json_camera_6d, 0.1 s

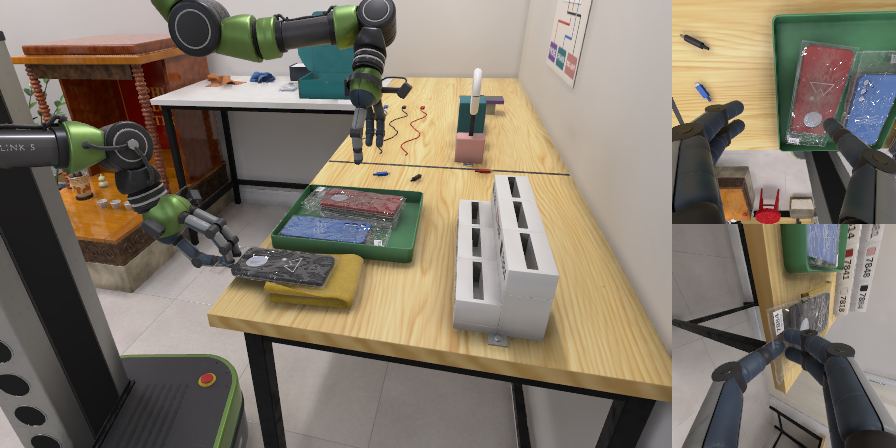R -180 55 718, 83 56 5, 49 -69 -53, 0, tips 0 -8 145, 12 8 147, -12 8 146. L 62 -154 874, 4 88 47, -36 45 -81, 87, tips 0 53 145, 12 -52 147, -12 -52 147. Base. Camera 1203, -4 -88 -47
{"right": {"position": [-0.180, 0.055, 0.718], "rotation": [0.266, -0.466, 0.844, 0.494, -0.686, -0.534], "gripper": 0.000, "thumb": [0.000, -0.008, 0.145], "index": [0.012, 0.008, 0.147], "middle": [-0.012, 0.008, 0.146]}, "left": {"position": [0.062, -0.154, 0.874], "rotation": [0.932, 0.138, -0.335, -0.360, 0.455, -0.814], "gripper": 0.087, "thumb": [0.000, 0.053, 0.145], "index": [0.012, -0.052, 0.147], "middle": [-0.012, -0.052, 0.147]}, "base": [0.000, 0.000, 0.000]}

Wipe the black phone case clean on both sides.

{"right": {"position": [-0.194, 0.057, 0.718], "rotation": [0.265, -0.463, 0.846, 0.518, -0.672, -0.530], "gripper": 0.001, "thumb": [0.000, 0.021, 0.126], "index": [0.012, -0.017, 0.133], "middle": [-0.012, -0.016, 0.134]}, "left": {"position": [0.062, -0.154, 0.875], "rotation": [0.932, 0.138, -0.335, -0.360, 0.454, -0.815], "gripper": 0.088, "thumb": [0.000, 0.053, 0.145], "index": [0.012, -0.052, 0.147], "middle": [-0.012, -0.052, 0.147]}, "base": [0.000, 0.000, 0.000]}
